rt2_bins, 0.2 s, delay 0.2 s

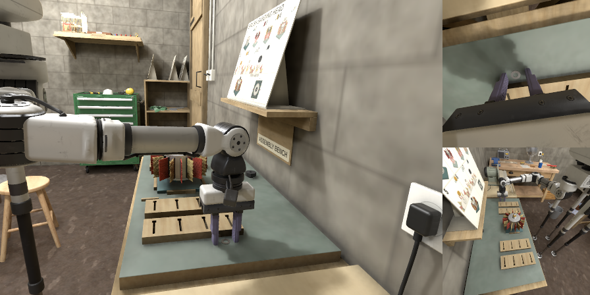R 739 -241 40, 0 -1 -100, -99 -11 0, 37. Base. Camera 632 -762 377, 17 96 -24, 99 -16 3

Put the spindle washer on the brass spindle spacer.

0 128 128 128 128 129 128 216 128 128 128
